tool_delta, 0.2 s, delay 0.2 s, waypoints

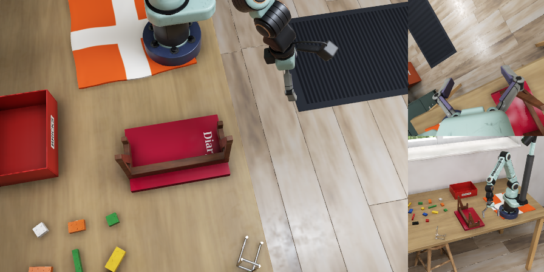R 192 641 415, 39 92 3, -9 8 -99, 92. Camera 858, 0 92 40, 100 0 0

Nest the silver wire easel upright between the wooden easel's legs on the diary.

R465604497460505495491
